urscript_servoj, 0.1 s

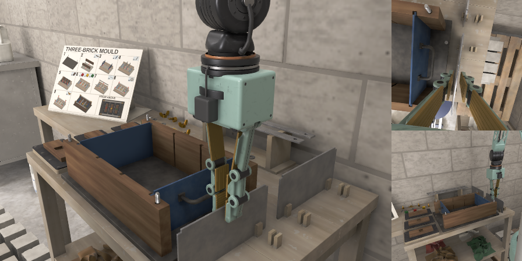R joints 27 33 123 -1 24 -21, 585 -284 107, -1 0 -100, -10 -100 0, 19. Torso joints 159. Base. Camera 164 -610 448, 68 65 -35, 69 -73 -2
servoj([0.4700, 0.5760, 2.1464, -0.0146, 0.4228, -0.3601])
rq_move(227)
set_torso([0.159])
set_base([0.000, 0.000, 0.0000])

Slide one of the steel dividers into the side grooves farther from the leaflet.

servoj([0.4701, 0.5934, 2.1530, -0.0151, 0.3954, -0.3593])
set_base([0.000, 0.000, -0.0001])
